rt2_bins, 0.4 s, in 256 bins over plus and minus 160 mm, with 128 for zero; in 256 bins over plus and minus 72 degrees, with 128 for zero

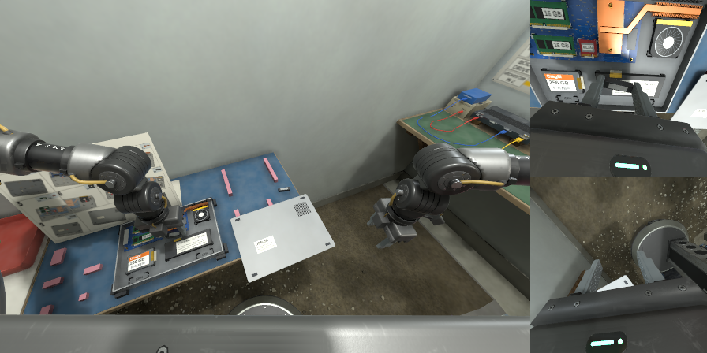R 357 -346 88, 0 0 -100, -100 -5 0, 62. L 366 294 72, 1 0 -100, 19 -98 0, 49. Base. Head 0 50. Camera 127 0 642, 64 0 -77, 0 -100 0

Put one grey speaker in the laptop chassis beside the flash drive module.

0 128 128 128 128 128 128 111 122 129 128 128 128 119 170 128 128 128 128 128
